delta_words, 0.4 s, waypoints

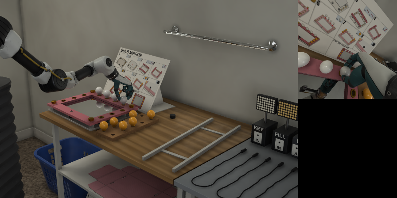R -136 697 1983, 1 100 1, 88 -1 47, 27, tips 15 26 124, 24 67 125, 6 69 125, -10 43 56, -22 42 51. Base. Camera 779, 0 34 94, 100 1 0

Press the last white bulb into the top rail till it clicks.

R up 3 tipaway 0 close 15t503530488i498485496m499485494r500499500l501500500 B500500500
